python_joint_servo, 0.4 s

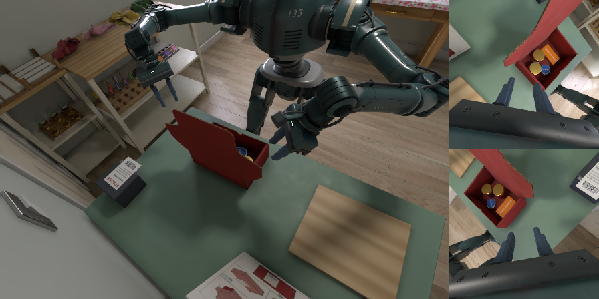R joints 90 60 -78 101 104 -76 -12, 499 -220 203, 20 44 -87, 80 -59 -11, 38. L joints 77 51 -58 95 96 -85 -10, 520 198 212, 19 -46 -87, -81 -57 12, 39. Torso joints 392. Base. Camera 855 338 704, -43 -42 -80, -55 82 -14
right.servo_j([1.570, 1.049, -1.355, 1.755, 1.823, -1.318, -0.206])
right.gripper.move(0.038)
left.servo_j([1.342, 0.891, -1.011, 1.661, 1.682, -1.486, -0.183])
left.gripper.move(0.039)
torso.move(0.392)
base.move(0.000, 0.000, 0.000)

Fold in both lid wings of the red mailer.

right.servo_j([1.550, 0.794, -1.290, 1.234, 2.030, -1.478, -0.934])
right.gripper.move(0.032)
left.servo_j([1.389, 0.734, -0.954, 1.173, 1.838, -1.648, -0.927])
left.gripper.move(0.032)
